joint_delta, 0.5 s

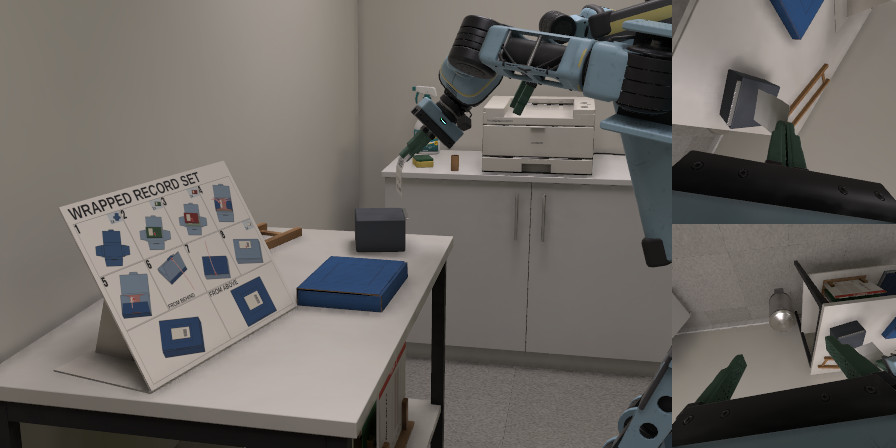R joints 122 79 -97 120 88 -72 20, 456 -361 287, 39 16 -91, -38 93 0, 110. L joints 116 -10 -115 68 67 -87 30, 590 -17 214, 58 40 -71, 55 45 70, 0. Torso joints 479. Base. Camera -268 1815 564, 48 -84 -24, -87 -49 -1

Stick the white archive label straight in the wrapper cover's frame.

R500500500500500500500500 L547684529619615432643499 B500500500
